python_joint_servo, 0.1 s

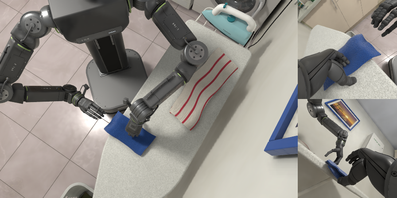R joints 53 56 -119 116 -94 -69 140, 400 -103 896, 74 56 -38, 30 23 92, 52, tips 13 7 104, 18 71 105, 3 72 105, -10 72 102, -23 74 92. L joints 79 27 -91 94 76 -65 21, 494 23 906, -26 19 -95, -62 72 31, 42, tips 13 -10 104, 17 -65 106, 3 -65 105, -10 -68 102, -23 -71 92. Torso joints 734. Camera 693 37 2003, -25 8 -96, 31 95 -1
right.servo_j([0.929, 0.981, -2.084, 2.029, -1.648, -1.196, 2.435])
right.gripper.move(0.052)
right.move_thumb(0.013, 0.007, 0.104)
right.move_index(0.018, 0.071, 0.105)
right.move_middle(0.003, 0.072, 0.105)
right.move_ring(-0.010, 0.072, 0.102)
right.move_little(-0.023, 0.074, 0.092)
left.servo_j([1.372, 0.476, -1.593, 1.645, 1.333, -1.138, 0.366])
left.gripper.move(0.042)
left.move_thumb(0.013, -0.010, 0.104)
left.move_index(0.017, -0.065, 0.106)
left.move_middle(0.003, -0.065, 0.105)
left.move_ring(-0.010, -0.068, 0.102)
left.move_little(-0.023, -0.071, 0.092)
torso.move(0.734)

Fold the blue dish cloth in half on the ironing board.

right.servo_j([0.930, 0.982, -2.084, 2.028, -1.648, -1.196, 2.441])
right.move_index(0.018, 0.072, 0.105)
left.servo_j([1.372, 0.444, -1.590, 1.602, 1.341, -1.141, 0.351])
left.gripper.move(0.046)
left.move_index(0.017, -0.070, 0.106)
left.move_middle(0.003, -0.070, 0.106)
left.move_ring(-0.010, -0.069, 0.102)
